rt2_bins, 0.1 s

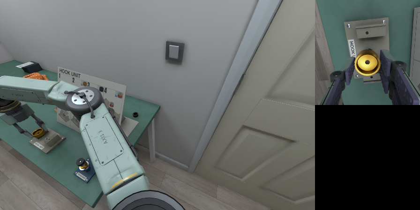R 675 484 869, 0 0 -100, 75 -66 0, 40. Base. Head -10 42. Camera 239 -14 1335, 74 -13 -66, -17 -99 0

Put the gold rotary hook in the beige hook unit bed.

0 129 127 123 128 128 128 179 128 128 128 128 128
